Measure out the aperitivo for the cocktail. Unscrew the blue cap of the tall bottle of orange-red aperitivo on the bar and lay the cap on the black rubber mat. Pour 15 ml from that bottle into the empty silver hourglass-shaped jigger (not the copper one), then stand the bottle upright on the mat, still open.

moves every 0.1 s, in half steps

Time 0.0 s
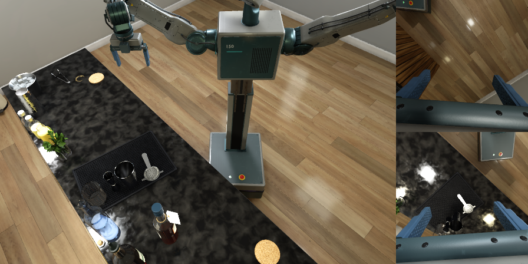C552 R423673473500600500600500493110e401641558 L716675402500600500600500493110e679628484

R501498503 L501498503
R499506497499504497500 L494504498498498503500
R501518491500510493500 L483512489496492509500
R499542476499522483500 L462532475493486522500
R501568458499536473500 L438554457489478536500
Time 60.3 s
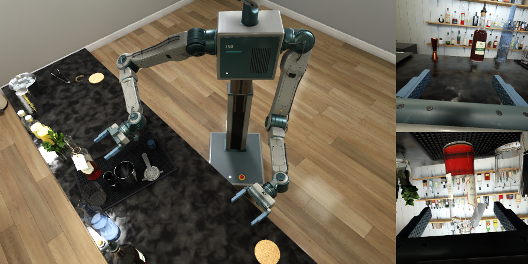C552 R369755426422525443559499419110e392726545 L527766352419500442442500581110e585776473

hold
hold
hold
hold
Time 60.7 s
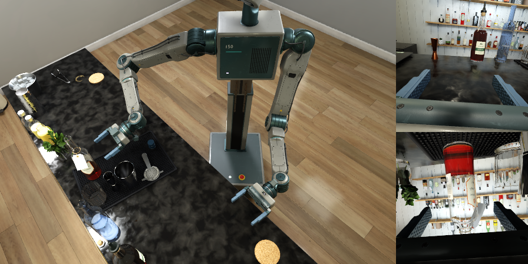C552 R370755426422525443559499419110e393727545 L527767352419500442442500581110e585776473

hold
hold
hold
hold
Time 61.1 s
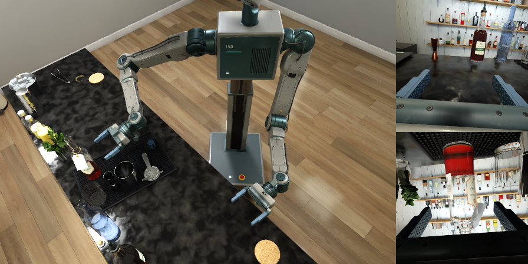C552 R370755426422525443559499419110e393727545 L527767352419500442442500581110e585776473

hold
hold
hold
hold
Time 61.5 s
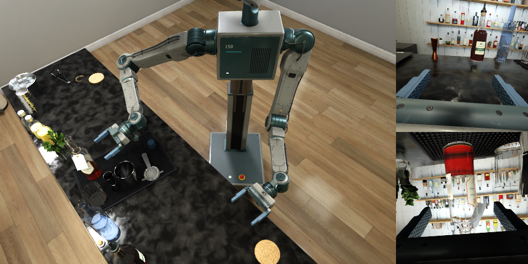C552 R370755426422525443559499419110e393727545 L527767352419500442442500581110e585776473

done
